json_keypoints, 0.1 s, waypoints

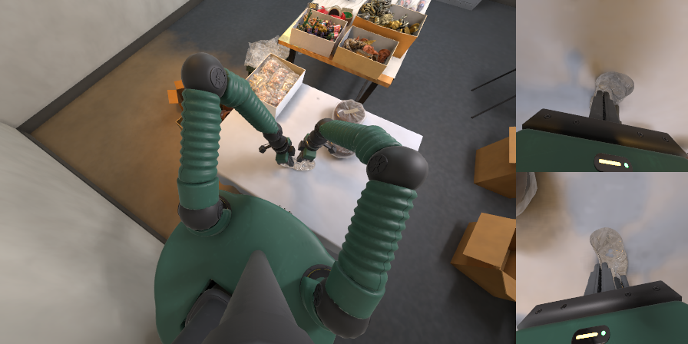R 500 52 17, -5 12 -99, -93 -36 1, 3. L 455 77 20, 16 -40 -90, 94 35 1, 2. Camera 79 31 787, 31 19 -93, 53 -85 0
{"right": {"points": [506.1, 37.8, 136.1, 510.6, 55.8, 17.0, 488.9, 47.5, 17.2]}, "left": {"points": [436.5, 124.4, 128.3, 465.4, 80.6, 19.8, 444.7, 72.8, 19.7]}}

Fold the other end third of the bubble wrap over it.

{"right": {"points": [507.6, 34.2, 132.2, 509.7, 54.7, 13.5, 490.1, 47.2, 13.7]}, "left": {"points": [434.4, 125.3, 130.1, 472.3, 85.2, 21.4, 432.6, 70.2, 21.3]}}
